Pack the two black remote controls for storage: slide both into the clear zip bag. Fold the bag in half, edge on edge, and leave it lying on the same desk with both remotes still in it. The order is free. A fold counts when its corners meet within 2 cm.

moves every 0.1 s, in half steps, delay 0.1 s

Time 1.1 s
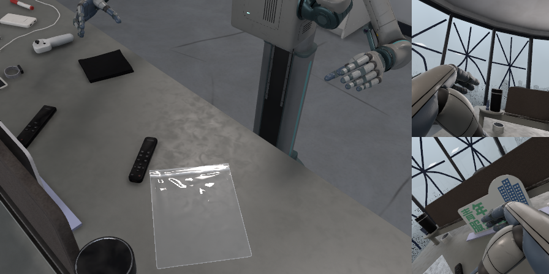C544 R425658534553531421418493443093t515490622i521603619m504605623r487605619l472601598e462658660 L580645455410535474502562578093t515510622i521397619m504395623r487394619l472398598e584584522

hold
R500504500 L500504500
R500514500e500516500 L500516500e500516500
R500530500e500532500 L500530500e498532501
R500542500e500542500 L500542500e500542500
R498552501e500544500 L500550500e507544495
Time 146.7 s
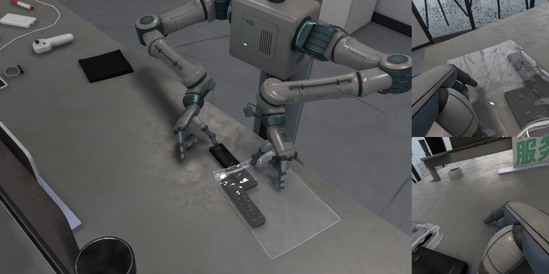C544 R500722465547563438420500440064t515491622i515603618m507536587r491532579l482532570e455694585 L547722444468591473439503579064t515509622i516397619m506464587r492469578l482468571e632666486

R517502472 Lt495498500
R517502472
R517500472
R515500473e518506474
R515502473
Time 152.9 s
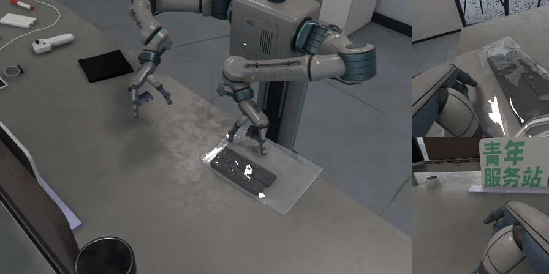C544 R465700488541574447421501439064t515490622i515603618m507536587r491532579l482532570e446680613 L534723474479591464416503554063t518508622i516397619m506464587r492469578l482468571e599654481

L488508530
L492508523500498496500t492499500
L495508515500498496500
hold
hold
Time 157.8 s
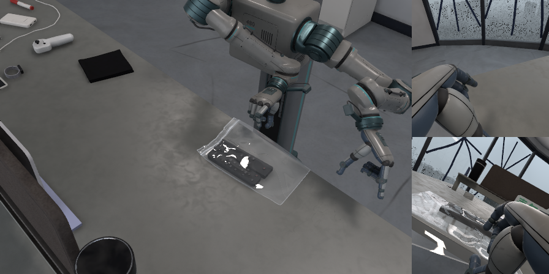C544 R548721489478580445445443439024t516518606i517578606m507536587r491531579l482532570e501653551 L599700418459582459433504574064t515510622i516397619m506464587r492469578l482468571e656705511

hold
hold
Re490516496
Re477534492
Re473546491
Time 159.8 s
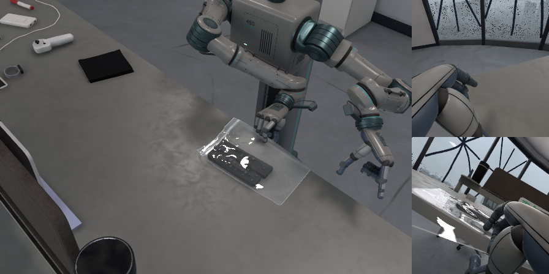C544 R552730480475577442447439441024t516518606i517578606m507536587r491531579l482532570e501673546 L599700418459582459433504574064t515510622i516397619m506464587r492469578l482468571e656705511

R494494485500498496500
R496492484502498495500
R499488487502498493500
R500488489503498490500
R501488491504496490500
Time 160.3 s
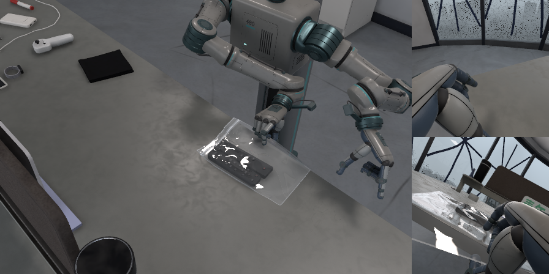C544 R552727477481580443444443440024t516518606i517578606m507536587r491531579l482532570e497675547 L599700418459582459433504574064t515510622i516397619m506464587r492469578l482468571e656705511

R501488491506496487500
R503488492505496485500
R503488492507496484500
R503488492507494484500
R502490495505496485500e478524509
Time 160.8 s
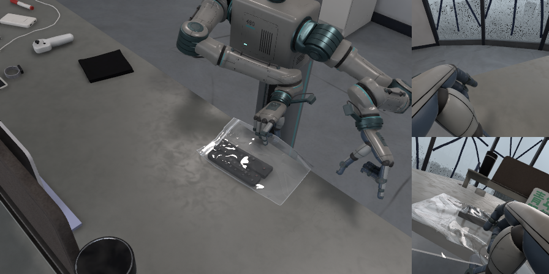C544 R553724474494585447440455434024t516518606i517578606m507536587r491531579l482532570e491679549 L599700418459582459433504574064t515510622i516397619m506464587r492469578l482468571e656705511

R502492495503496486500
R502494495503496490500
R501496497502498493500
R502498499
hold
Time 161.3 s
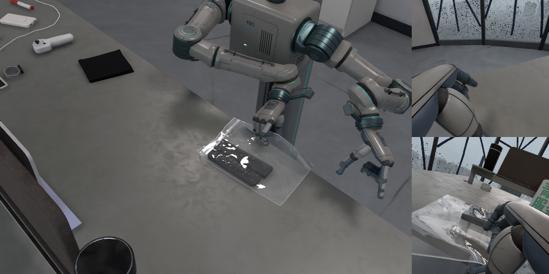C544 R554723474502586449438461432024t516518606i517578606m507536587r491531579l482532570e488683550 L599700418459582459433504574064t515510622i516397619m506464587r492469578l482468571e656706511

hold
Rt500502499i500499500
R501500502t500504498i500496500
R501502504i500495500
R503502503t501504499i501495500
R503502503t501504499i501495499
R503502503t501504500i501495500
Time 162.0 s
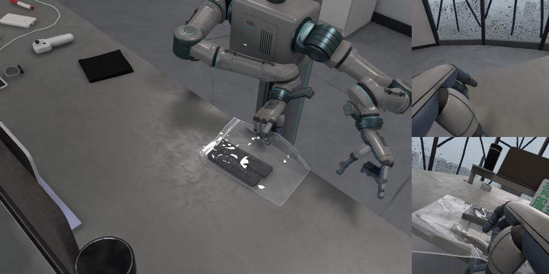C544 R554723474502586449438461432016t517524604i517572605m507536587r491531579l482532570e489683550 L599700418459582459433504574064t515510622i516397619m506464587r492469578l482468571e656706511

R503502503i500495500
R503502503t500503500i500495500
R503502503i500495499
R503502503t500502499i501495499
R501502504t500503500i501495499
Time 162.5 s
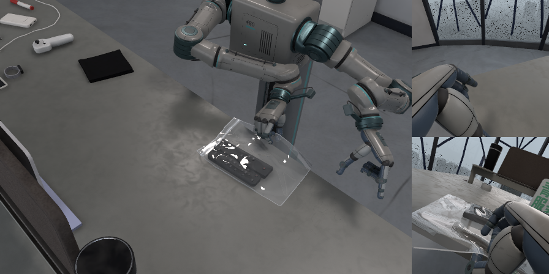C544 R555724475502586449438461432008t517528604i518566605m507536587r491531579l482532570e489683550 L599700418459582459433504574064t515510622i516397619m506464587r492469578l482468571e656706511

R501502504t500503500i500495499
R503502503t500503500i500495499
R503502503t500503500i500496499
R503502503t500504500i500496499
R503502503t500504500i500496499
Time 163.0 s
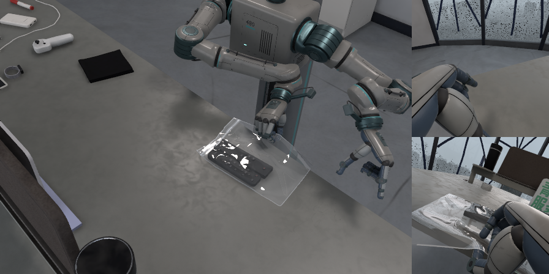C544 R556724476502586449438461432000t517533604i519558603m507536587r491531579l482532570e489682549 L599700418459582459433504574064t515510622i516397619m506464587r492469578l482468571e656706511

R503502503t501504500i501496499
R503502503t501504500i501496500
R503500503t500504500i500496499
Rt500504500i501496499
R501500502t500504499i501496498
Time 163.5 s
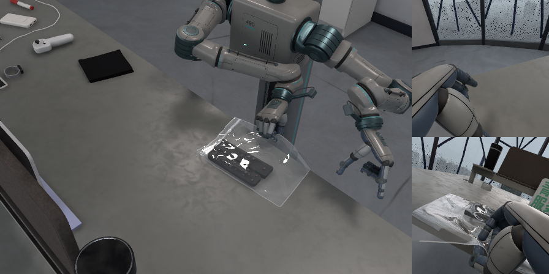C544 R557725477502586449438461432000t517538605i520553603m507536587r491531579l482532570e490682549 L599700418459582459433504574064t515510622i516397619m506464587r492469578l482468571e656706511

Rt500504499
Rt500505499
Rt500504497i500496497m500500499r500500499
Rt502511492i502490492m500498496r500499496l501500498
Rt503517486i504484487l501499496
Rt503519485i504484486m500498496r500499496l502499496
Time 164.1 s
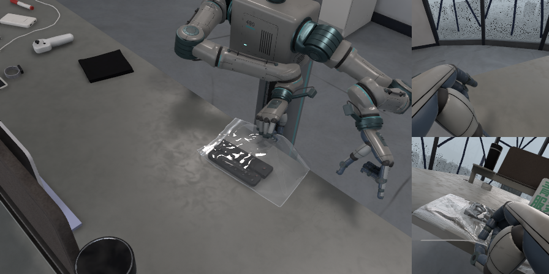C544 R557725477502586449438461432000t517539604i520552602m507535585r491531577l482532569e490682549 L599700418459582459433504574064t515510622i516397619m506464587r492469578l482468571e656706511

Rt503519486m500498496r500499496l502499496
Rm500498496r500499496l502500496
Rm500499496r500499496l501499496
Rm500499496r500499496l501499496
Rm500499496r500499496l500500497
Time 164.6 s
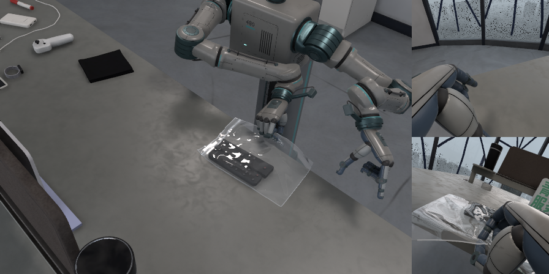C544 R557725477502586449438461432000t518539604i520551602m507533579r492530573l484531563e490682549 L599700418459582459433504574064t515510622i516397619m506464587r492469578l482468571e656706511

Rm500499496r500499496
Rm500499496r500499496l500501498
Rm500499496r500499496
Rm500500497r500500496l500501498
Rm500500497
Rm500501498r500500497
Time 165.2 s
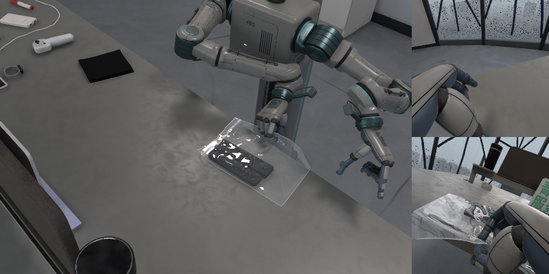C544 R557725477502586449438461432000t517539604i520551602m507532572r492528566l483531557e490682549 L599700418459582459433504574064t515510622i516397619m506464587r492469578l482468571e656706511

Rm500501498r500500497
hold
hold
hold
hold
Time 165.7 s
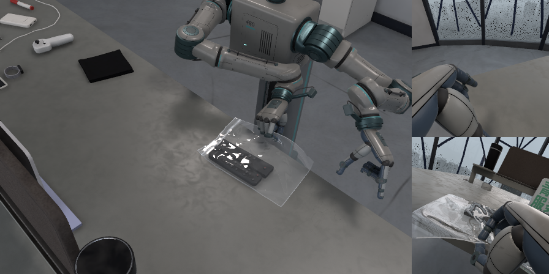C544 R557725477502586449438461432000t517539604i520551602m507533570r492528565l483531556e490682549 L599700418459582459433504574064t515510622i516397619m506464587r492469578l482468571e656706511

hold
hold
hold
hold
hold
hold
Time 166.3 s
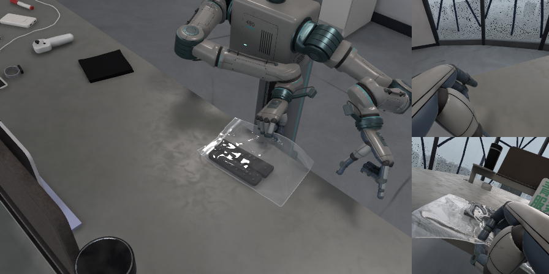C544 R557725477502586449438461432000t517539604i520551602m507533570r492528565l483531556e490682549 L599700418459582459433504574064t515510622i516397619m506464587r492469578l482468571e656706511

hold
hold
hold
hold
hold
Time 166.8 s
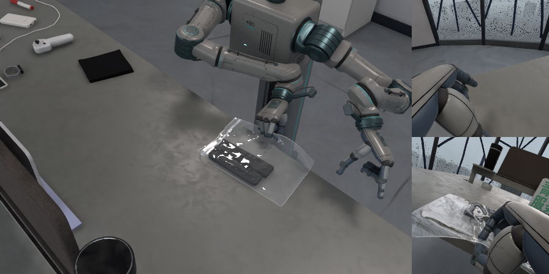C544 R557725477502586449438461432000t517539604i520551602m507533570r492528565l483531556e490682549 L599700418459582459433504574064t515510622i516397619m506464587r492469578l482468571e656706511

hold
hold
hold
hold
hold
hold
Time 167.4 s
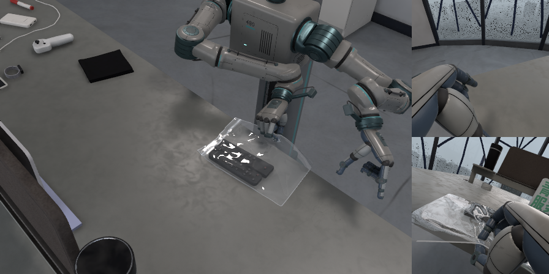C544 R557725477502586449438461432000t517539604i520551602m507533570r492528565l483531556e490682549 L599700418459582459433504574064t515510622i516397619m506464587r492469578l482468571e656706511

hold
hold
hold
hold
hold
hold
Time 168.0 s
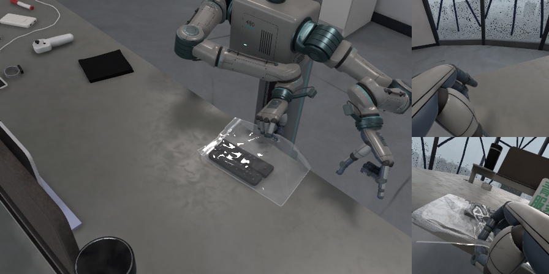C544 R557725477502586449438461432000t517539604i520551602m507533570r492528565l483531556e490682549 L599700418459582459433504574064t515510622i516397619m506464587r492469578l482468571e656706511

hold
hold
R499496498
R499492496
R495484493498500501500
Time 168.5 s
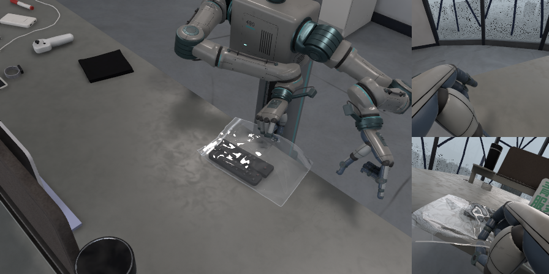C544 R556724476502586449438461432000t517539604i520551602m507533570r492528565l483531556e490682549 L599700418459582459433504574064t515510622i516397619m506464587r492469578l482468571e656706511

R493476492499500503500
R491470488
R489466483500500500500
R486464480503500497500e491502504
R483466479506500493500
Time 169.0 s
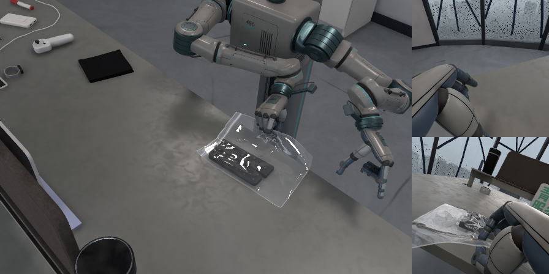C544 R554717473502586449438460432000t516539604i520551602m507533570r492528564l483531556e489679550 L599700418459582459433504574064t515510622i516397619m506464587r492469578l482468571e656706511

R482470477508500493500
R482472475509500490500
R480474471512500487500
R477478470514500486500
R479482474515500488500
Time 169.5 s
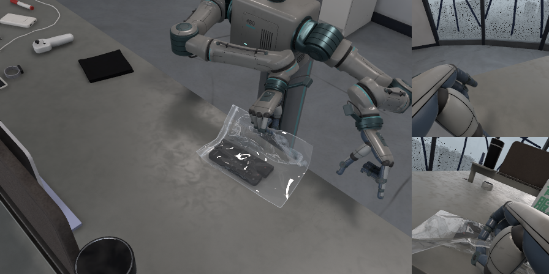C544 R549709466511590458435475428000t516539604i520551602m507533570r492528564l483531556e486681551 L599700418459582459433504574064t515510622i516397619m506464587r492469578l482468571e656705512

R482484477513498489500
R489490483508498493500
R492494490505500496500
R496496495
hold
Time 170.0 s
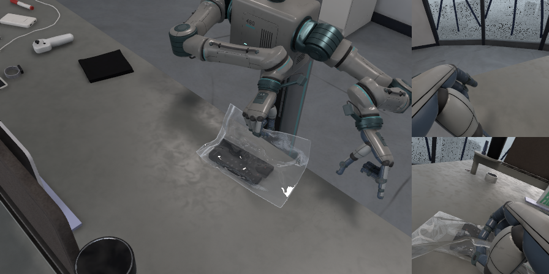C544 R546706462517592465434484427000t516540603i520551602m507533570r492528564l483531556e486681551 L599700418459582459433504574064t515510622i516397619m506464587r492469578l482468571e656705512

hold
hold
hold
hold
hold
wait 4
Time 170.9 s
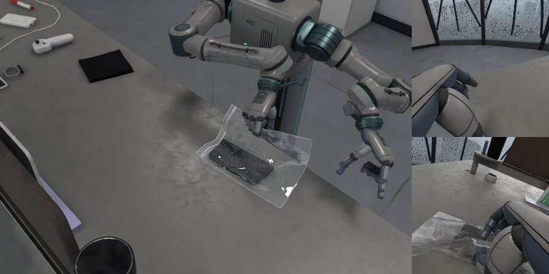C544 R546706462517592465434484427000t516540603i520551601m507533570r492528564l483531556e486681551 L599700418459582459433504574064t515510622i516397619m506464587r492469578l482468571e656705512

hold
hold
hold
hold
hold
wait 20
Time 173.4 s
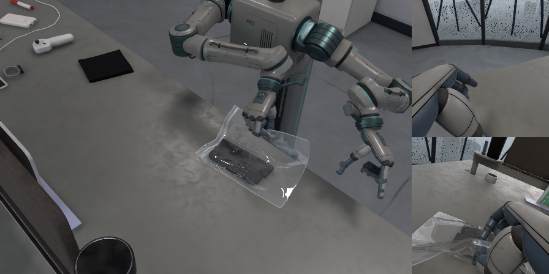C544 R546706462517592465434484427000t516540603i520551601m507533570r492528564l483531556e486681551 L599700418459582459433504574064t515510622i516397619m506464587r492469578l482468571e656705512

hold
hold
hold
hold
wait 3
R499500498503500497500
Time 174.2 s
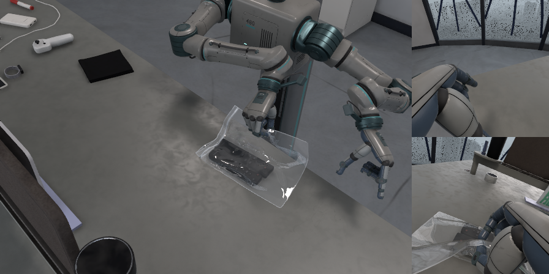C544 R546706462517592465434484427000t516540603i520551601m507533570r492528564l483531556e486681551 L599700418459582459433504574064t515510622i516397619m506464587r492469578l482468571e656705512

R496500495505500496500
R494500490506500493500
R490498487508500493500
R487498484511500489500
R486498480513500489500e509512496
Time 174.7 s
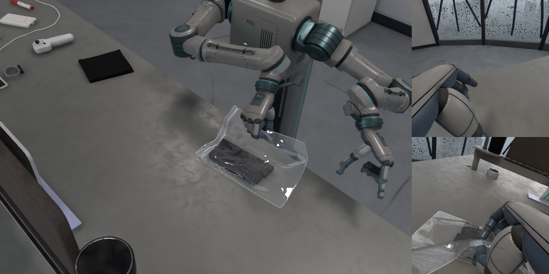C544 R545706460521593469433491426000t516540603i520551601m507533570r492528564l483531556e487682551 L599700418459582459433504574064t515510622i516397619m506464587r492469578l482468571e656705512

R485500478515500488500
R485502478514500486500
R482504477514500486500
R482508477515500488500
R482514475513500489500
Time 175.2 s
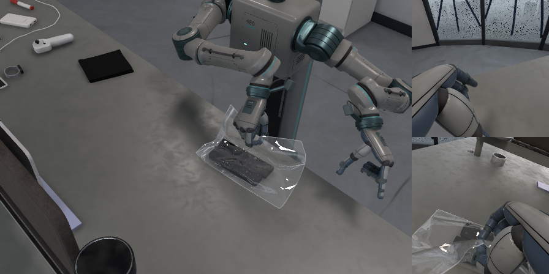C544 R540706454533593483433511426000t516540603i520551601m507533570r492528564l483531556e491684549 L599700418459582459433504574064t515510622i516397619m506464587r492469578l482468571e656705512

R482516475513500489500
R482520477511500489500
R485520478509500490500
R486524480507500491500
R486526480506500493500
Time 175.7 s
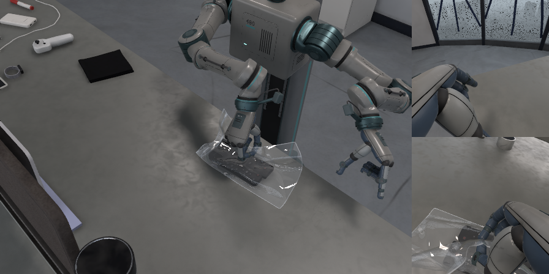C544 R536711448543590493435525428000t516540603i520551601m507533570r492528564l483531556e496684547 L599700418459582459433504574064t515510622i516397619m506464587r492469578l482468571e656705512

R487524484505502496500
R491520488505502496500
R494514491
R495508493502500499500
hold
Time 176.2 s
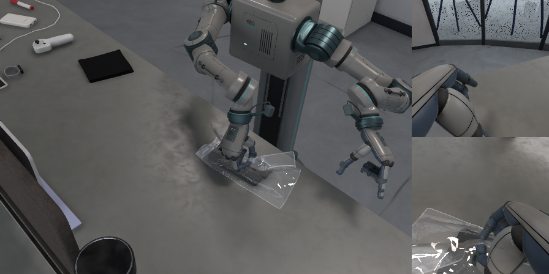C544 R534717445546589497436531430000t516540603i520551601m507533570r492528564l483531556e500685546 L599700418459582459433504574064t515510622i516397619m506464587r492469578l482468571e656705512

R500500500
hold
hold
hold
hold
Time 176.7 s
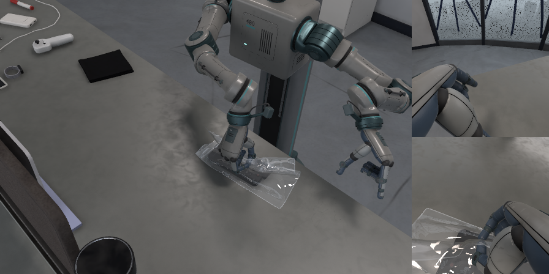C544 R533717445546589497436531430000t516540603i520551601m507533570r492528564l483531556e500685546 L599700418459582459433504574064t515510622i516397619m506464587r492469578l482468571e656705512

hold
hold
hold
hold
hold
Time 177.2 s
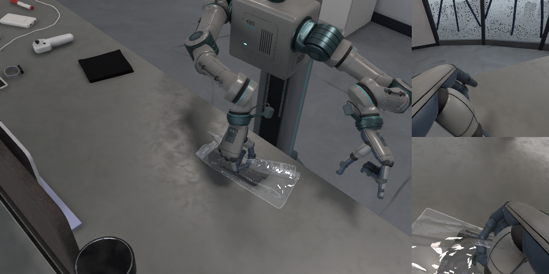C544 R533717445546589497436531430000t516540603i520551601m507533570r492528564l483531556e500685546 L599700418459582459433504574064t515510622i516397619m506464587r492469578l482468571e656705512

hold
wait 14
R499502498501500497500 L493502505500502500500
R499504498 L484504513501508497500
R497506497500500496500 L470506523500514496500
R496508495502502493500 L459508531500518496500
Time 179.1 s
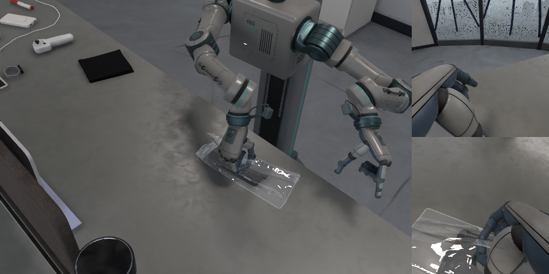C544 R533717444547588498437532430000t516540603i520551601m507533570r492528564l483531556e501685546 L596700420459582461436505577064t515510622i516397619m506464587r492469578l482468571e656705512

R495510493503502490500 L448512538500520494500
R494510491503502490500 L445516539500520494500e497506499
R495510493503502490500 L446518537500516496500
R496510495502502493500 L452520530501512497500
R497506497502502495500 L460518524
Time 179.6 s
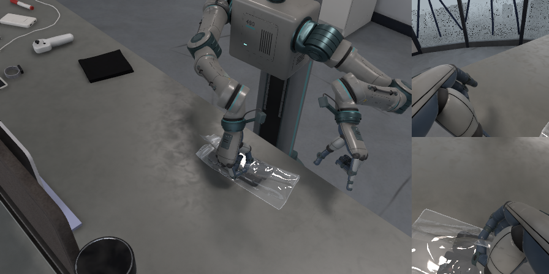C544 R532720443555584499438539432000t516540603i520551601m507533570r492528564l483531556e503686545 L583704430457584468450508586064t515510622i516397619m506464587r492469578l482468571e656706512

R499504496 L470516516
R499502498499500498500 L480512510
L488508507
L493504505
L498502501
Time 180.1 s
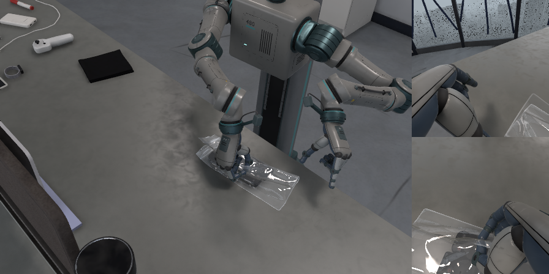C544 R532721442556583499439541432000t516540603i520551601m507533570r492528564l483531556e503686545 L576708434457584469451508587064t515510622i516397619m506464587r492469578l482468571e656704511

hold
hold
L496502495
L494506490
L490510480
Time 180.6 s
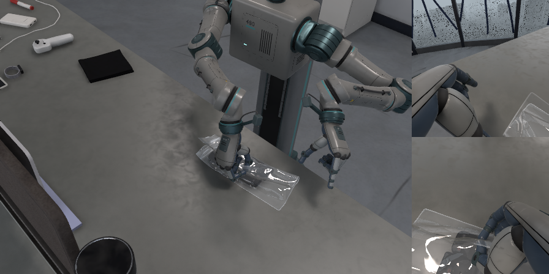C544 R532721442556583499439541432000t516540603i520551601m507533570r492528564l483531556e503686545 L576708433457585469452507587064t515510622i516397619m506464587r492469578l482468571e655703510

L486514475
L484518476
L485522478
L491522482
L494522490e497506497
